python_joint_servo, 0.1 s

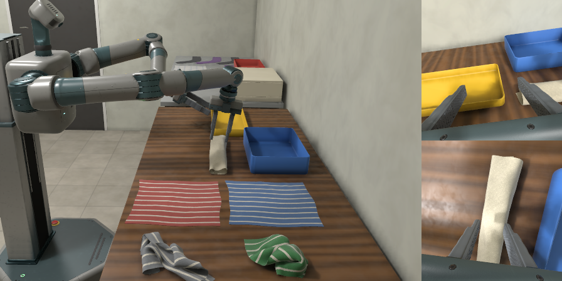R joints 97 5 -100 40 -74 97 -55, 759 -83 78, -16 0 -99, 99 -2 -16, 50. L joints 104 37 -114 125 -153 76 106, 711 152 128, 87 -2 -49, -1 -100 2, 109. Torso joints 574. Base. Camera 689 -1604 676, 2 93 -37, 100 -1 2
right.servo_j([1.689, 0.089, -1.740, 0.693, -1.285, 1.687, -0.958])
right.gripper.move(0.050)
left.servo_j([1.823, 0.642, -1.992, 2.179, -2.672, 1.325, 1.848])
left.gripper.move(0.109)
torso.move(0.574)
base.move(0.000, 0.000, 0.000)

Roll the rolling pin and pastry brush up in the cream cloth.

right.servo_j([1.679, 0.100, -1.743, 0.718, -1.297, 1.653, -0.942])
